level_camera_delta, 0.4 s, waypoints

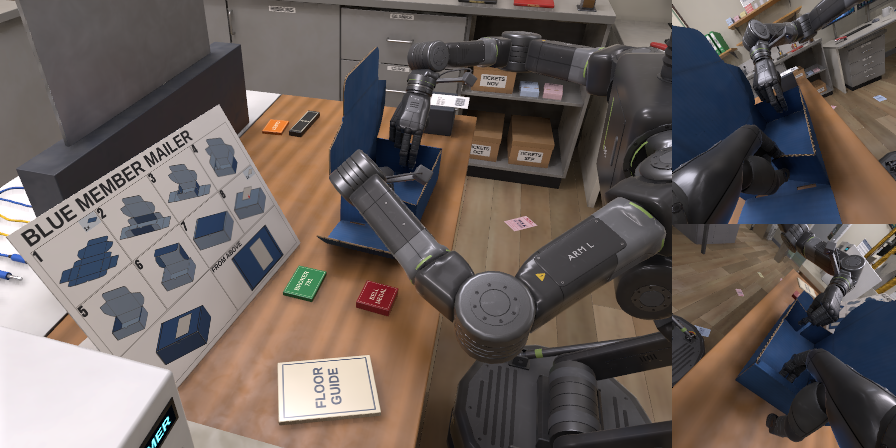R 174 586 1063, -4 100 4, -35 2 -94, 52, tips 15 13 124, 24 80 125, 6 80 125, -9 39 61, -22 40 58. L 105 593 849, 24 95 19, -10 22 -97, 0, tips 10 -46 123, 16 -56 126, 7 -45 62, -10 -42 56, -22 -42 51. Base. Camera 637, 0 59 81, 100 0 0

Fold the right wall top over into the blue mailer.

R503505503500500494501t500499501i500500500m500500500r499505519l501499501 L501514499497500496500t507487495i503518492m500500500r500499500l501500500 B500500500
